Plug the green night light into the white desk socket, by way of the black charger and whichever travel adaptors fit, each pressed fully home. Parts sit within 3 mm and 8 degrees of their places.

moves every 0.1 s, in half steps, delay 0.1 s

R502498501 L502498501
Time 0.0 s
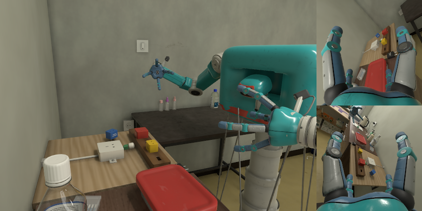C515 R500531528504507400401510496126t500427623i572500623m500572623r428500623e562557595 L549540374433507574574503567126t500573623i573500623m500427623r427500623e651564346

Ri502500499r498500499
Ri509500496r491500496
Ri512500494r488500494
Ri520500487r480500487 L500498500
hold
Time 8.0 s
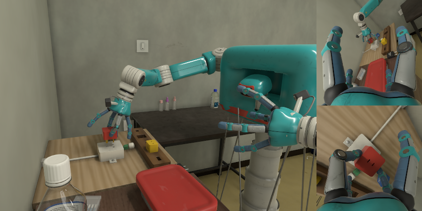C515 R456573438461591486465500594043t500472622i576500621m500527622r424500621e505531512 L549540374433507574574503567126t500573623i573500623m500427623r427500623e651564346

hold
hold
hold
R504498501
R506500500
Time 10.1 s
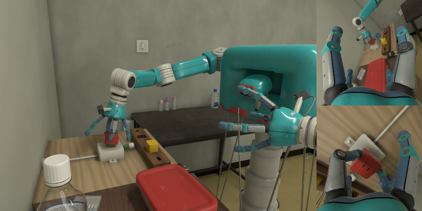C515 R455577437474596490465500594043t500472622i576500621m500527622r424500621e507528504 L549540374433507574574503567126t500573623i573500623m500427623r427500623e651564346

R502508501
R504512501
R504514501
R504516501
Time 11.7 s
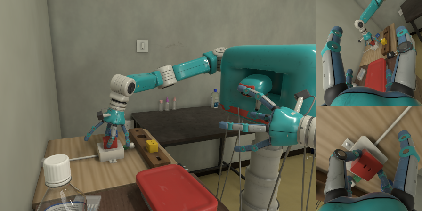C515 R454582436473596490465500594042t500472622i576500621m500527622r424500621e508530503 L549540374433507574574503567126t500573623i573500623m500427623r427500623e651564346

hold
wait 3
R502496501
R502492501
R502490501
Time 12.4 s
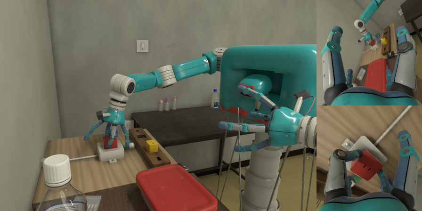C515 R454581437473596490465500594042t500472622i576500621m500527622r424500621e508530503 L549540374433507574574503567126t500573623i573500623m500427623r427500623e650564346

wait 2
R502496501
hold
R502496501500500500500
hold
Rt500516494m500478491
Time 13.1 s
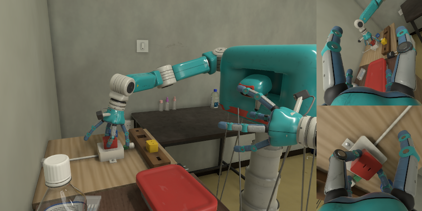C515 R454581437473596490465500594042t500472622i576500621m500527622r424500621e508530503 L549540374433507574574503567126t500573623i573500623m500427623r427500623e650564346

R502494501t500503499m500496499
R502492501t500499500m500501500
Rt500498500m500502500
Rt500497500m500503500
Rt500494500i504500498m500506500r496500498
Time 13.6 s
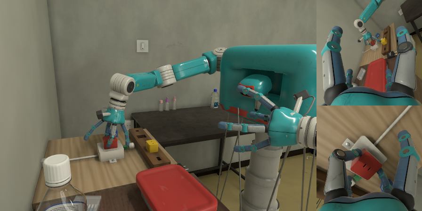C515 R454581436473596490465500594047t500469622i576500621m500530622r424500621e508530503 L549540374433507574574503567126t500573623i573500623m500427623r427500623e650564346

Rt500494500i512500494m500507500r488500494
Ri514500492r486500492
Rt500498501i511500493r489500493
Ri509500493m500502501r491500493
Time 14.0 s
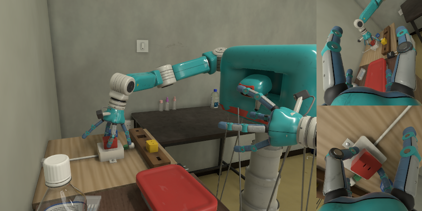C515 R454581436473596490465500594061t500463622i587500616m500537622r413500616e508530503 L549540374433507574574503567126t500573623i573500623m500427623r427500623e651564346

Ri507500494r493500494
Ri505500496r495500496
R502500501
Ri502500499r498500499
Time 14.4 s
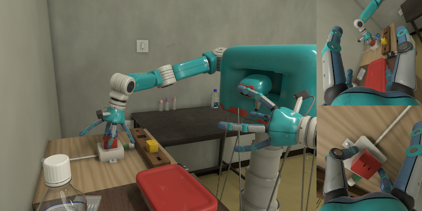C515 R454581436473596490465500594063t500462623i594500610m500538623r406500610e508530503 L549540374433507574574503567126t500573623i573500623m500427623r427500623e651564346

R502492501
R504478501
R505466504t500502500m500498500
R506458507500504500500t500508498i499500501m500488497r501500501
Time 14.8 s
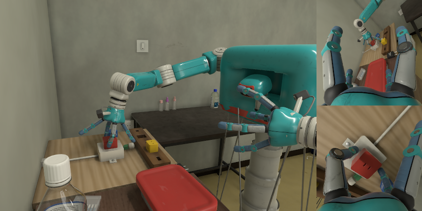C515 R455578437473596490465500594063t500462623i596500609m500538623r404500609e507528504 L549540374433507574574503567126t500573623i573500623m500427623r427500623e650564346

R507456511500512500500t500501500i501500499m500498500r499500499
R507460522500524500500t500509498i499500500m500488497r501500500
R503470537501536498500t500499501i501500499m500502501r499500499
R499486555503546499500i502500498r498500498
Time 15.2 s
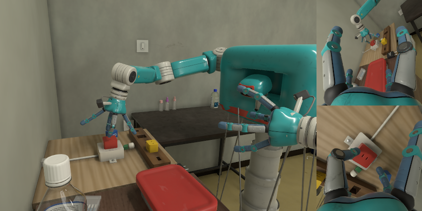C515 R456570440472596494478500597047t500469622i594500611m500530622r406500611e505525507 L549540374433507574574503567126t500573623i573500623m500427623r427500623e650564346

R496500569502552501500t500496501i502500498r498500498
R495510577501556503500i503500497r497500497
R493520581501558503500
R493528576502556505500r498500498e499528536
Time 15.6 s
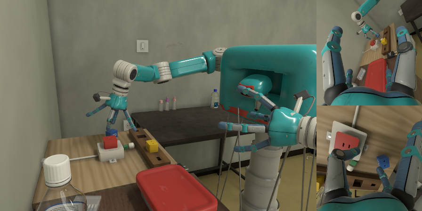C515 R455571453471596504512499599054t500466623i594500611m500533623r406500611e504527514 L549540374433507574574503567126t500573623i573500623m500427623r427500623e650564346

R492530561502552505500
R494530545502544507500
R495524530502532507500
R498518516500520504500r498500498
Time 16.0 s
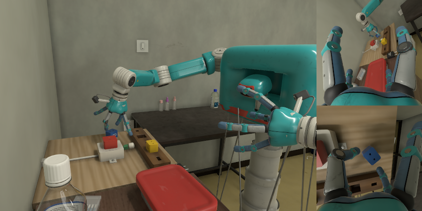C515 R453577467471594516548499588055t500466623i594500611m500534623r407500611e504532521 L549540374433507574574503567126t500573623i573500623m500427623r427500623e650564346

R500510506499512502500
hold
Rr498500498
Rr496500496
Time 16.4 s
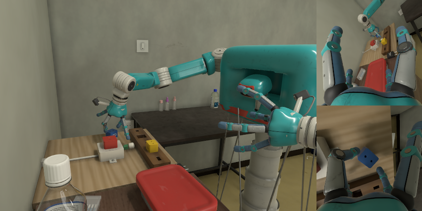C515 R452580469471594520557500582055t500466623i594500611m500534623r409500613e505534521 L549540374433507574574503567126t500573623i573500623m500427623r427500623e650564346

hold
R500498500t500501500
R502504501501500498500
R501510503
R499518502
R499520504
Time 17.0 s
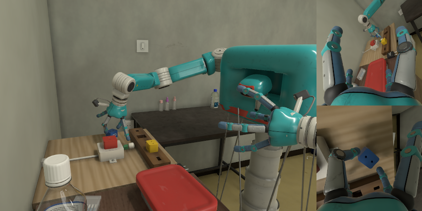C515 R452582469472594520557500582054t500467623i594500611m500534623r408500612e505534520 L549540374433507574574503567126t500573623i573500623m500427623r427500623e650564346

R500516504
R501510503
hold
hold
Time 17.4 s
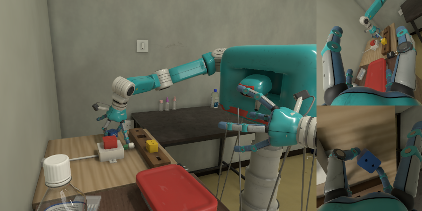C515 R452586470472594520557499582054t500467623i594500611m500534623r408500612e505536520 L549540374433507574574503567126t500573623i573500623m500427623r427500623e650564346

hold
Rt500507500i502500498m500493500
R500496500t500503499m500497499
Rt500510497i501500499m500486496r497500498
Rt500505500i503500497m500495500r496500496
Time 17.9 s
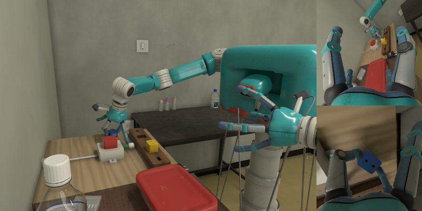C515 R452586470472594520557499582046t500471623i593500611m500530623r408500612e505536520 L549540374433507574574503567126t500573623i573500623m500427623r427500623e650564346

Rt500503501i503500497
Rt500505499i502500498m500492498r499500499
Rt500515493i500500499m500477489r504500503
Rt500523487i497500502m500468480r505500504
